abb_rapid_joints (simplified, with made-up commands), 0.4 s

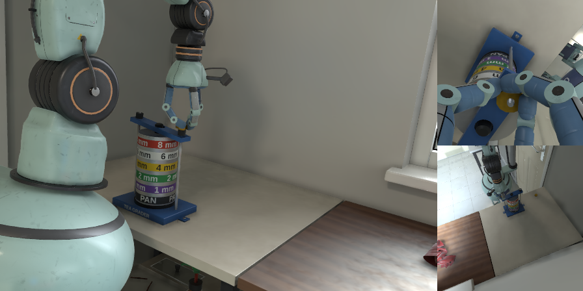R joints 14 -14 140 3 45 170, 240 -64 979, 1 -1 -100, -99 10 -1, 16, tips 0 -16 145, 11 -9 141, 8 16 136. Torso joints 227. Base. Camera -576 -576 1168, 87 44 -23, 47 -88 10
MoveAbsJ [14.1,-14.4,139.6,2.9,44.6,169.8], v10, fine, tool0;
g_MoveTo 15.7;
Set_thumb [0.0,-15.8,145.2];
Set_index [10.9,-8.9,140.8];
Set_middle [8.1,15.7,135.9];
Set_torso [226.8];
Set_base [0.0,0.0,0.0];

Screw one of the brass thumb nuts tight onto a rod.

MoveAbsJ [13.1,-14.8,139.9,2.4,45.0,171.3], v10, fine, tool0;
g_MoveTo 20.4;
Set_thumb [0.0,-23.0,145.8];
Set_index [19.1,8.3,145.3];
Set_middle [-16.8,12.8,145.5];
Set_base [0.0,0.1,0.0];
